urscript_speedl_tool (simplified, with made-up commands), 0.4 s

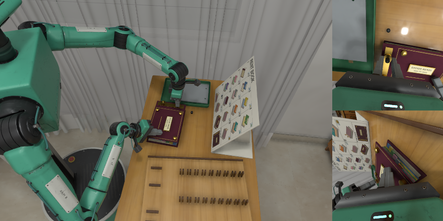R -59 949 630, 77 57 30, -52 82 -22, 0. L 36 930 800, 1 100 0, -21 0 -98, 22. Base. Camera 1014, -2 78 63, 100 3 0

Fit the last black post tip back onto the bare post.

right: speedl(in_tool([0.000, 0.000, 0.000, 0.00, 0.00, 0.00]), a=5)
right: rq_move(255)
left: speedl(in_tool([0.007, -0.001, -0.046, 0.00, 0.00, 0.00]), a=5)
left: rq_move(205)
set_base([0.000, 0.000, 0.000])
